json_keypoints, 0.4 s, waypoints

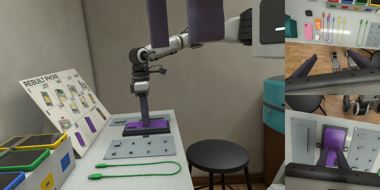R 383 -432 37, 0 0 -100, 23 97 0, 30. L 421 127 326, 0 0 -100, 0 -100 0, 128. Camera 494 345 313, -13 -97 -21, -98 16 -11
{"right": {"points": [382.5, -431.6, 156.7, 377.3, -456.1, 36.7, 388.9, -407.4, 36.7]}, "left": {"points": [420.8, 127.0, 446.1, 421.0, 52.8, 326.2, 420.9, 200.8, 326.0]}}

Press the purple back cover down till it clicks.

{"right": {"points": [381.9, -432.5, 141.6, 376.5, -456.9, 21.6, 388.0, -408.3, 21.6]}, "left": {"points": [421.5, 126.3, 445.6, 421.7, 52.3, 325.7, 421.4, 200.3, 325.6]}}
